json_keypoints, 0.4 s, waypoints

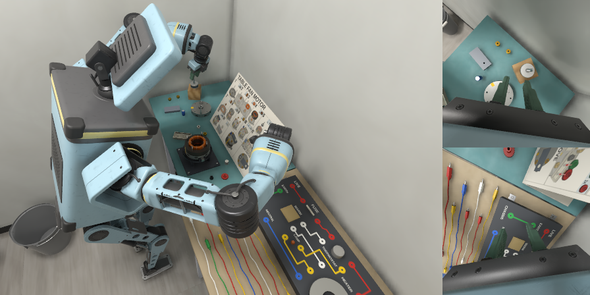R 496 -355 1013, -1 -1 -100, 86 52 -1, 42. L 541 345 1023, -13 35 -93, 93 36 1, 30. Base. Camera 50 -741 1794, 35 56 -75, 86 -50 3
{"right": {"points": [497.5, -354.4, 1132.6, 470.0, -371.3, 1013.0, 522.9, -339.4, 1012.3]}, "left": {"points": [556.6, 303.3, 1133.8, 564.1, 354.6, 1022.7, 517.5, 336.3, 1022.4]}, "base": [0.0, 0.0, 0.000]}

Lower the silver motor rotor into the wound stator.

{"right": {"points": [497.6, -354.4, 1132.6, 470.0, -371.3, 1013.0, 522.9, -339.4, 1012.2]}, "left": {"points": [595.4, 358.7, 1128.4, 579.7, 410.3, 1018.4, 544.1, 375.1, 1018.3]}, "base": [0.0, 0.2, 0.000]}
